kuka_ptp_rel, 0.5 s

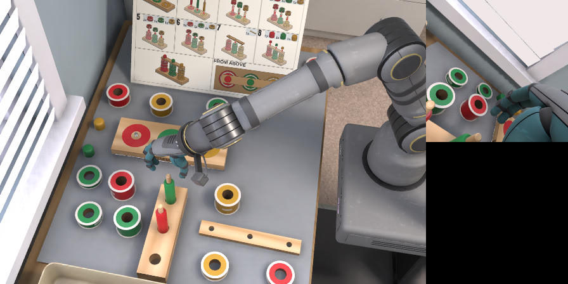R joints -16 22 14 90 -40 46 62, 549 179 931, 0 -1 -100, 98 -22 0, 48, tips 13 9 105, 20 70 105, 5 70 105. Torso joints 445. Base. Camera 385 718 1848, 8 -56 -83, -99 -16 2

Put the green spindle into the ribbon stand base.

PTP_REL {A1 -0.91, A2 1.38, A3 -1.43, A4 3.55, A5 -2.80, A6 -4.79, A7 3.82}
GRIP(26.3)
SET_thumb({thumb_x 0.0, thumb_y 12.4, thumb_z 0.0})
SET_index({index_x 0.0, index_y -12.0, index_z 0.0})
SET_middle({middle_x 0.0, middle_y -11.3, middle_z 0.1})
